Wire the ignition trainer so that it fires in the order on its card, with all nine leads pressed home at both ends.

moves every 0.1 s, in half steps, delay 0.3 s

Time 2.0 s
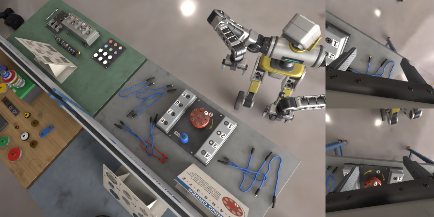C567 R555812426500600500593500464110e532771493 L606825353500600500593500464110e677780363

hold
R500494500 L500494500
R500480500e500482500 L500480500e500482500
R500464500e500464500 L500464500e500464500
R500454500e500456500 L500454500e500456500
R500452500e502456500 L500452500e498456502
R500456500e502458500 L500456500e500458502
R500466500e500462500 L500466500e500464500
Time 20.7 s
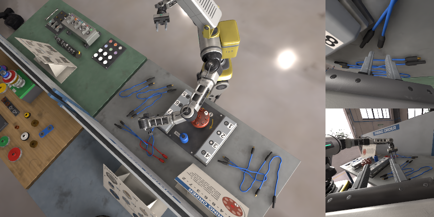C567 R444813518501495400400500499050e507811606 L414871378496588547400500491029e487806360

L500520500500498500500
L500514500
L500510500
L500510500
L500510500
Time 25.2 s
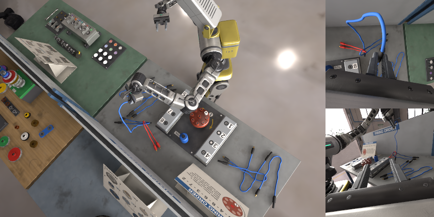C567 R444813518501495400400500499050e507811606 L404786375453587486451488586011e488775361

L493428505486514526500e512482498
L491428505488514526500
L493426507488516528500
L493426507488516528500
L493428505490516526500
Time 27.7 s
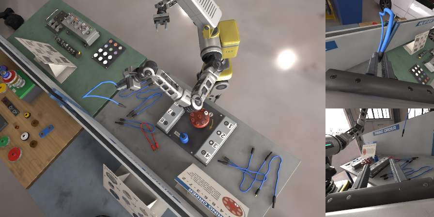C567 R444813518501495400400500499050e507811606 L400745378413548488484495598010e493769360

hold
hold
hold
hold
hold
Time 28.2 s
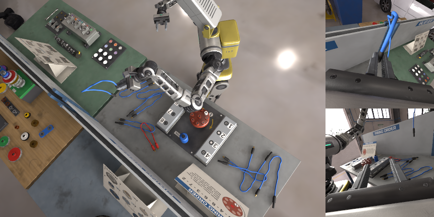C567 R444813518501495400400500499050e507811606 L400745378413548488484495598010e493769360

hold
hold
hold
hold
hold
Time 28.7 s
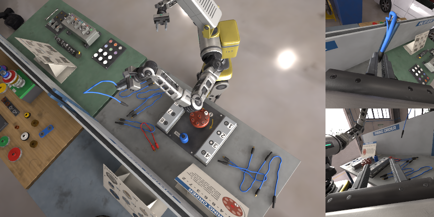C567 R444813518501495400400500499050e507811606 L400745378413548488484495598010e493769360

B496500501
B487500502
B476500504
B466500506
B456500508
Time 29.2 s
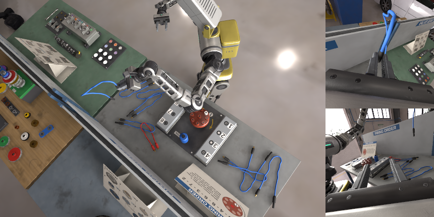C567 R444813518501495400400500499050e508811606 L401746378413549488483495598010e494769360

B448499510
B442499511
B439499511
B436500512
B436500512
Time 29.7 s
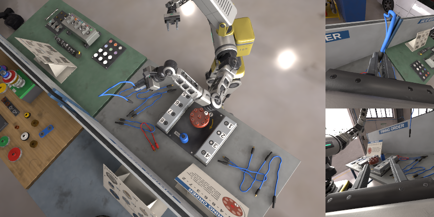C567 R467813517504495400400500496050e525811606 L427746376414548485480495598010e517769361

B437499512
B440499511
B446499510
B453500509
B461500508
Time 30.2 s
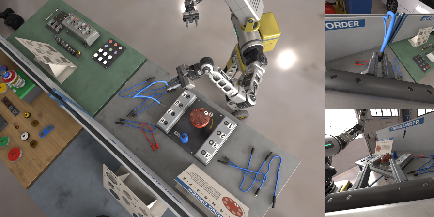C567 R501813516509495401400500491050e554811609 L468745374414548481476495597010e558769363

B471500506
B482500503
B493500501
B501500506
B507500516
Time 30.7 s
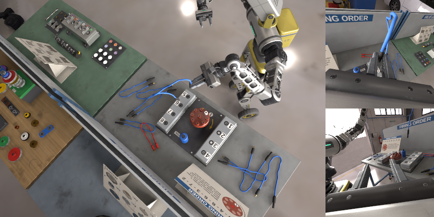C567 R522813517512495401401500488050e574811611 L493745374415548479473495596010e586769365

B512500528
R500500498 B516500539
R500500498500498500500 L500502498 B519501550
R500500498 L502500498 B523502559
B526502566
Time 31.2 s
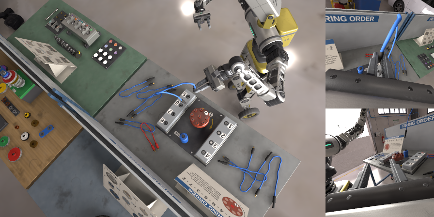C567 R517813510518495402402500482050e567811609 L498745366417548473467495594010e591769364

B528502570
B529502574
R500500498 L502500500 B529502575
B529502574
B528502571
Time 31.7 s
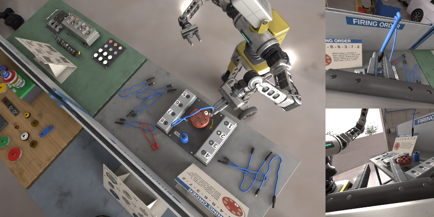C567 R501813481542495409409500458050e528812590 L518745336425548454445495583010e608769358

B527502567
B524501561
R500500502 L500500500 B520501552
B516501542
L498498502 B513500531
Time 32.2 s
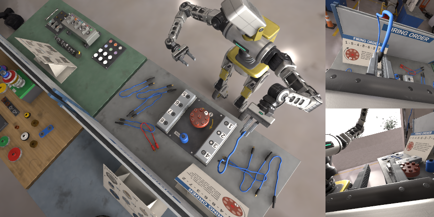C567 R493813445565495424424500435050e488812556 L549745310441548435424495565010e630769356

B508500519
R498500502 B503500507
L498498502
L500498502
hold
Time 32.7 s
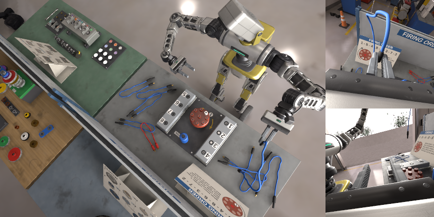C567 R492813428574495433433500426050e471812535 L564746301449548429417495555010e641769357

R500500500
hold
hold
hold
hold
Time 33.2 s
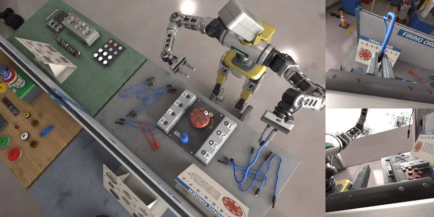C567 R492813429574495433433500426050e471812535 L564745302449548429417495555010e640769357

hold
hold
hold
hold
hold
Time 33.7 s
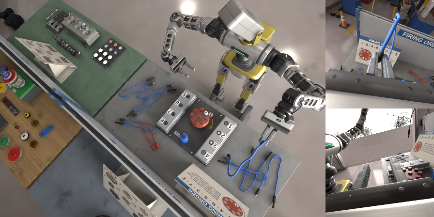C567 R492813429574495433433500426050e471812535 L564745302449548429417495555010e640769357

hold
hold
hold
hold
hold
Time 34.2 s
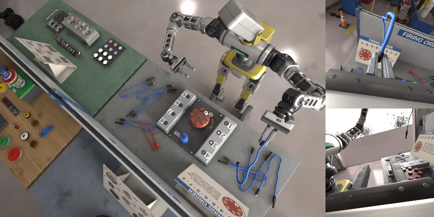C567 R492813429574495433433500426050e471812535 L564745302449548429417495555010e640769357

hold
hold
hold
hold
hold
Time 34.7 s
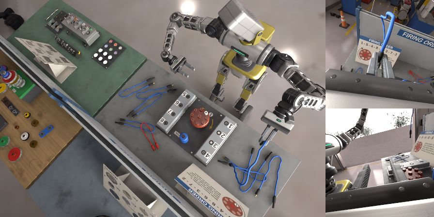C567 R492813429574495433433500426050e471812535 L564745302449548429417495555010e640769357

hold
hold
hold
hold
hold
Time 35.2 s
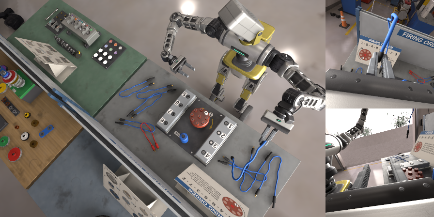C567 R492813429574495433433500426050e471812535 L564745302449548429417495555010e640769357

hold
hold
hold
hold
hold
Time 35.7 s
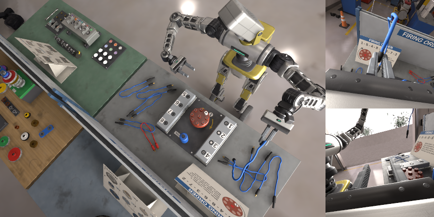C567 R492813429574495433433500426050e471812535 L564745302449548429417495555010e640769357

hold
hold
R500500500500500500535 L493504517500506500500
L486506539500514500500
L479510560500522500500
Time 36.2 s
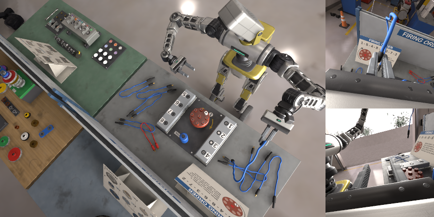C567 R492813429574495433433500426050e471812535 L564745302449548429417495555010e640769357

L471514577500530500500
L465516588500534500500
L464516594500534500500
L464516596500534500500
L464516596500536500500e509504503
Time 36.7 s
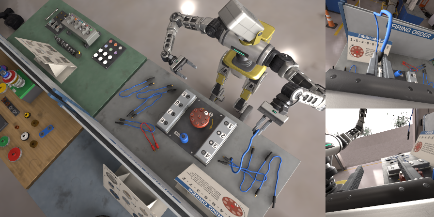C567 R492813429574495433433500426085e471812535 L558748317437548439429495570010e644772358

L464518596500538500500e507502503
L466518596498536500500
L466518596498536500500
L466518596498536498500
L466518596498536500500
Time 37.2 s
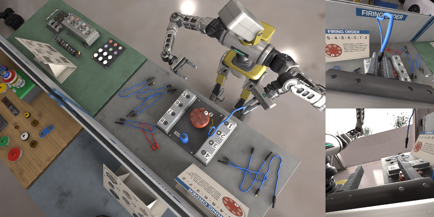C567 R492813429574495433433500426085e471812535 L548753343420548463456496590010e646774358

L466518596498536500500
L471516589496532501500e483494494
L473514577496528503500e483492496
L480510558498522502500
L488508538500516500500
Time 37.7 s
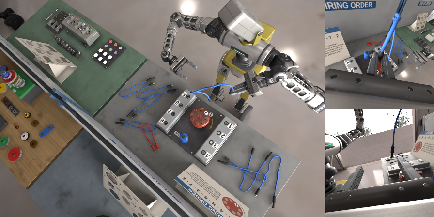C567 R492813429574495433433500426085e471812535 L539758370413548490488499599010e642775356

L495502519
L499500506
hold
hold
hold
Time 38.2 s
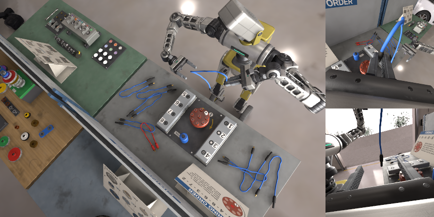C567 R492813429574495433433500426085e471812535 L535760382412547503503500600010e639773355

hold
hold
hold
hold
hold
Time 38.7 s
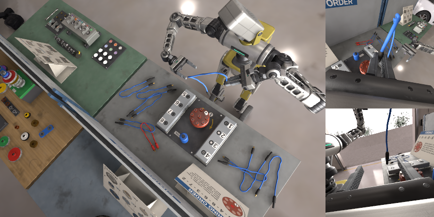C567 R492813429574495433433500426085e471812535 L535760382412547503503500600010e639773355

hold
hold
hold
hold
hold
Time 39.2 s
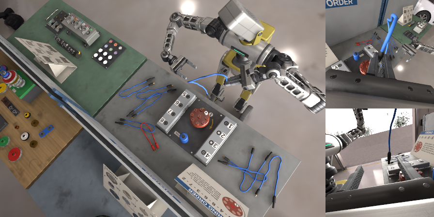C567 R492813429574495433433500426085e471812535 L535760382412547503503500600010e639773355

hold
hold
hold
hold
hold
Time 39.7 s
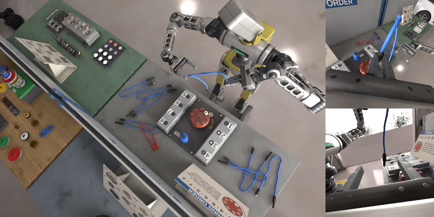C567 R492813429574495433433500426085e471812535 L535760382412547503503500600010e639773355

hold
hold
hold
hold
hold
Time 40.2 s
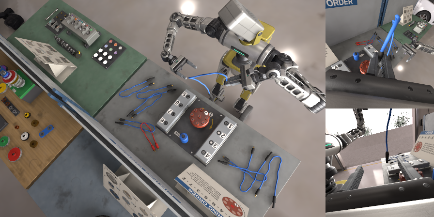C567 R492813429574495433433500426085e471812535 L535760382412547503503500600010e639773355

hold
hold
hold
hold
hold
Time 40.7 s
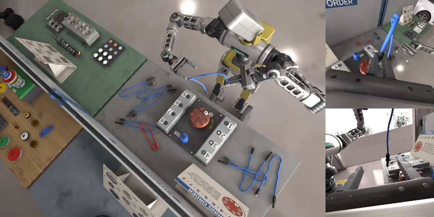C567 R492813429574495433433500426085e471812535 L535760382412547503503500600010e639773355

hold
hold
hold
hold
hold
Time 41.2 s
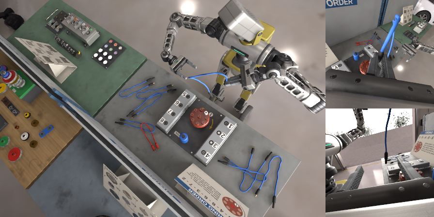C567 R492813429574495433433500426085e471812535 L535760382412547503503500600010e639773355

hold
hold
hold
hold
hold
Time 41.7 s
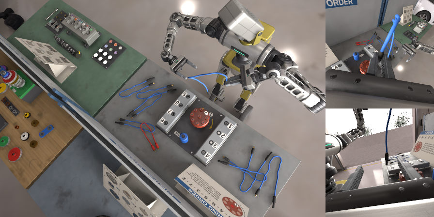C567 R492813429574495433433500426085e471812535 L535760382412547503503500600010e639773355

hold
hold
hold
R510502488507502503465
R520506473513504506500
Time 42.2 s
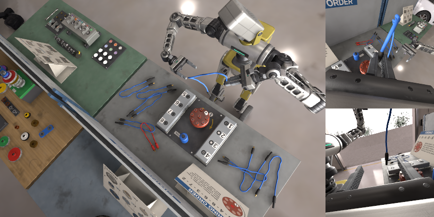C567 R492813429574495433433500426085e471812535 L535760382412547503503500600010e639773355

R532510457519506507500
R542514445528508508500
R549516438532508509500
R551516436532508511500
R546514441530508510500
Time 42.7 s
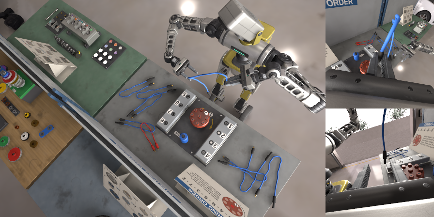C567 R498815422572506431430506428050e470813532 L535760382412547503503500600010e639773355

R541512449528508508500
R531510463521506507500
R521506477515502504500
R510504488
hold
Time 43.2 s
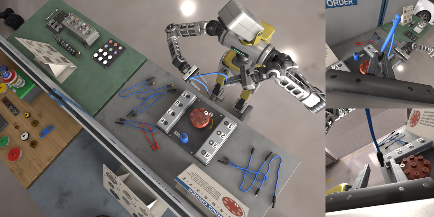C567 R510819406566531431425518437050e463816515 L535760382412547503503500600010e639773355

hold
hold
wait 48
R509504491502502500500
R519510479
R522512474502500502500
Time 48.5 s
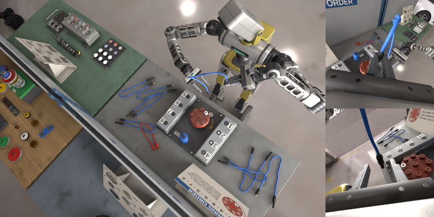C567 R512819404565535433424520438050e461816510 L535760382412547503503500600010e639773355

R522514474
R521512479
R516508483
R509504491
R504502497500500500460
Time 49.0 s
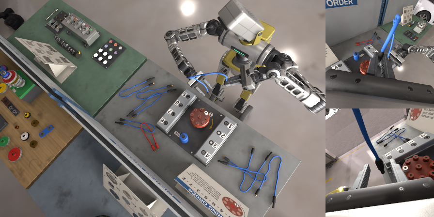C567 R517822398564537433424521439050e461818503 L535760382412547503503500600010e639773355

R500500500500500500460
R500500500500500500460
R500500500500500500483
R498500500498502500500 L500504498
R490504498499508504500 L495520497
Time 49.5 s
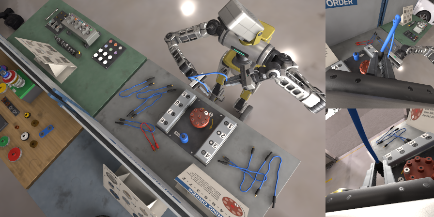C567 R519823396564537433424521439016e461819500 L535760382412547503503500600010e639773355

R479508495499516508500 L491540495
R469512493500524510500 L489566492500498500500
R460516492500530514500 L484586490500496498500
R456518492500536516500 L482596491
R452518493501538518500 L482600489502498500500e514534500
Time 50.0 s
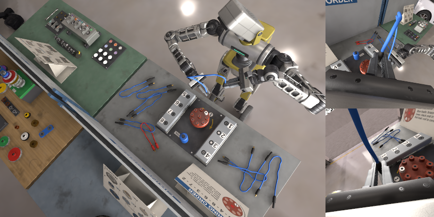C567 R516824395557539427418517445011e461817502 L534767381412547502503500600010e639776355

R456516492502536516500 L482602487502498500500
R461514494504532514500 L481602485
R469510495501524510500 L482602487
R479506495501516506500 L484602486500498500500
R490504500501508504500 L484600488
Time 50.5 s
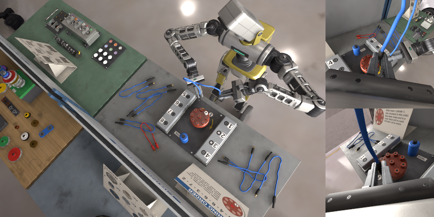C567 R504829393524546414403504475011e461816505 L529794377412548501500500600010e642785354

L483600493500498502500
L485596494498496502500
L488586498
L492566501500496500500
L494544503500496502500
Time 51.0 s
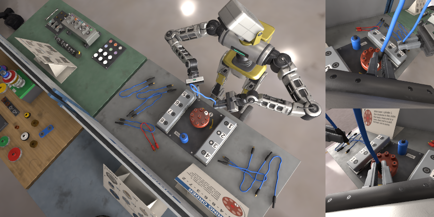C567 R500830393513547413401500486011e461819504 L524823375412548499499499600010e641798353

L498520500
L500506498
L500500498500500498500
hold
hold
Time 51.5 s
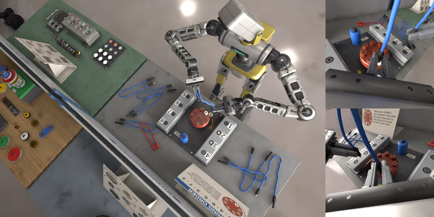C567 R500830393513547413401500485011e461818504 L522836375412547497496500600010e639807354

R486508500500502500500 L485504496
R470518501502504500500 L469508493
R452530501502506500500 L450512489500500498500
R440538503500506500500e503488530 L437514483
R428542507500506500500 L426516481500498498500
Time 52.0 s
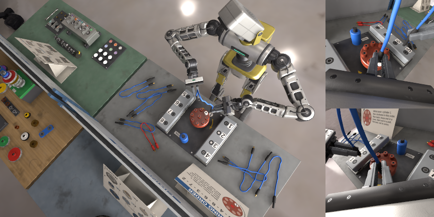C567 R498832393512547413401500486011e462818505 L520836374412547497496500600010e637807353

R424542507500508500500 L422518479500498498500
R428544507502508500500 L424518479500498498500
R438540503502506500500 L432516480
R454536501500504500500 L449518485500498500500
R472532502 L466520491
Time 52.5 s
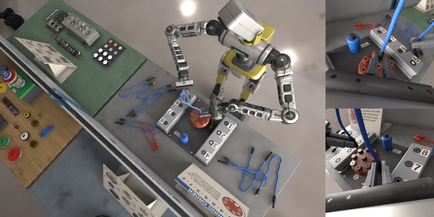C567 R480843394506548413400500493011e462816513 L500841369413549496496500600010e619810351

R486528502 L485524494
R496524501 L498524498
R500516500 L500516500
hold
hold
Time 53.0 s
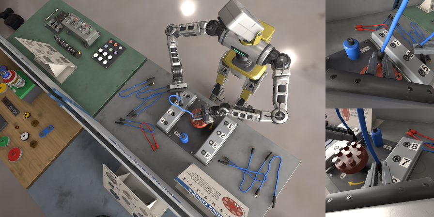C567 R470852395504549413400500495012e463816514 L490847366413550495495500600013e608812352

hold
R502504500 L502502500500500502500
R502508500 L502506500
R500514500 L502510500
R500518500 L500512500
R500520500 L500514500
